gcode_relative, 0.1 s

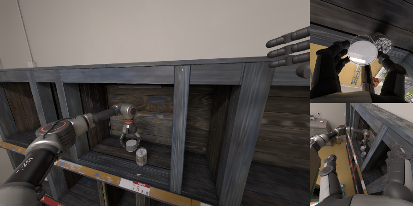R 393 -104 594, 27 92 -30, 94 -18 29, 126, tips 0 -75 145, 23 74 147, 0 74 147, -23 74 147. L 640 419 138, 0 0 -100, 30 -95 0, 73, tips 0 48 145, 23 -36 147, 0 -43 147, -23 -34 147. Base. Head 23 13. Camera 136 36 560, 90 37 -23, 38 -92 0

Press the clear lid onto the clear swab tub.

T2 G91 G1 X3.0 Y-18.7 Z-1.1 A0.0 B0.0 C0.0 S71.0
